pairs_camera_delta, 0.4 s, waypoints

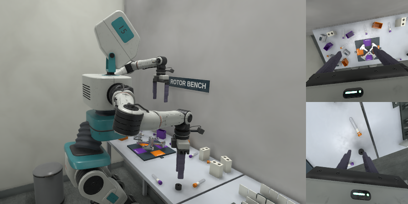R 120 316 874, -3 98 19, 1 19 -98, 47. L 49 -22 1352, -3 98 18, 52 17 -84, 128. Base. Camera 1232, 3 -98 -18

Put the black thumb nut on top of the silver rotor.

R: position x=-5 y=+15 z=-19 rotation rx=-0.4 ry=+1.4 rz=+0.1 | L: position x=+0 y=+0 z=+0 rotation rx=+0.1 ry=+0.0 rz=+0.0 | base forward=+0 left=+0 turn_left=+0.0
